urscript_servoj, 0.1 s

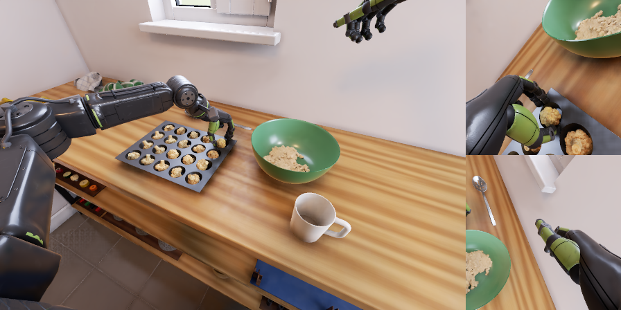R joints 121 17 -88 40 103 -83 -3, 622 -137 334, 0 -1 -100, 87 49 -1, 0, tips 64 96 80, 23 81 105, 5 84 111, -13 78 105, -32 69 91. L joints 97 46 -97 86 90 -51 8, 593 194 39, 0 0 -100, -84 55 0, 39, tips 15 -20 124, 23 -74 125, 6 -76 125, -10 -41 65, -22 -39 59. Torso joints 282. Base. Head 15 42. Camera 104 22 437, 72 19 -67, 26 -97 0
servoj([2.1184, 0.3042, -1.5303, 0.7009, 1.8028, -1.4570, -0.0484]) # right
rq_move(255) # right
set_thumb([0.064, 0.096, 0.080]) # right
set_index([0.023, 0.081, 0.105]) # right
set_middle([0.005, 0.084, 0.111]) # right
set_ring([-0.013, 0.078, 0.105]) # right
set_little([-0.032, 0.069, 0.091]) # right
servoj([1.6852, 0.8056, -1.6932, 1.4994, 1.5685, -0.8943, 0.1391]) # left
rq_move(150) # left
set_thumb([0.015, -0.020, 0.124]) # left
set_index([0.023, -0.074, 0.125]) # left
set_middle([0.006, -0.076, 0.125]) # left
set_ring([-0.010, -0.041, 0.065]) # left
set_little([-0.022, -0.039, 0.059]) # left
set_torso([0.282])
set_base([0.000, 0.000, 0.0000])
set_head([0.2613, 0.7337])

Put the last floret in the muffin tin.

servoj([2.1191, 0.3053, -1.5302, 0.7033, 1.8028, -1.4571, -0.0470]) # right
set_thumb([0.064, 0.095, 0.079]) # right
set_ring([-0.013, 0.079, 0.105]) # right
servoj([1.6928, 0.8048, -1.6882, 1.4990, 1.5726, -0.9053, 0.1391]) # left
rq_move(183) # left
set_thumb([0.016, -0.025, 0.123]) # left
set_index([0.023, -0.072, 0.125]) # left
set_middle([0.006, -0.072, 0.125]) # left
set_ring([-0.010, -0.041, 0.064]) # left
set_little([-0.021, -0.039, 0.057]) # left
set_head([0.2588, 0.7336])
